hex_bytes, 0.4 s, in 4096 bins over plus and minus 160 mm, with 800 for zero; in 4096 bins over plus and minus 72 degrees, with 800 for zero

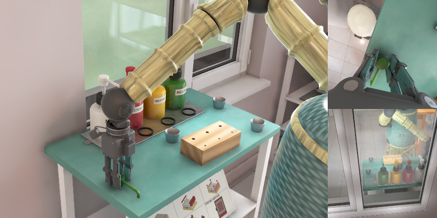R -95 722 965, 0 100 1, 60 0 80, 30. Camera 751, 2 46 89, 100 -5 0

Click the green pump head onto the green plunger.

808830767800800800CD3
